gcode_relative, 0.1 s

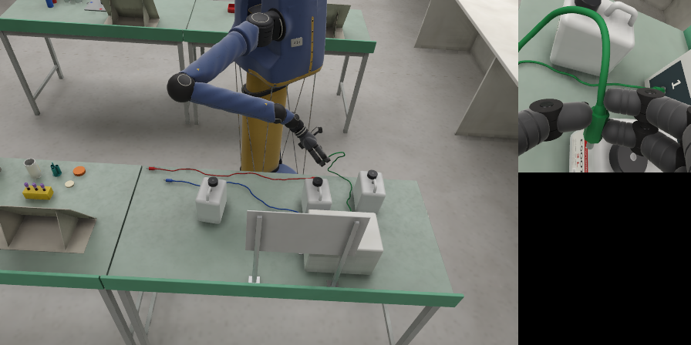R 679 -255 243, 67 36 -65, 70 -60 39, 7, tips 0 -21 159, 15 8 161, -15 9 162. Base. Camera 1556 -1357 1577, -54 43 -73, 58 81 5

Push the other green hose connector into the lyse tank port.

G91 G1 X15.0 Y19.4 Z5.9 A3.1 B-1.7 C-1.3 S0.0
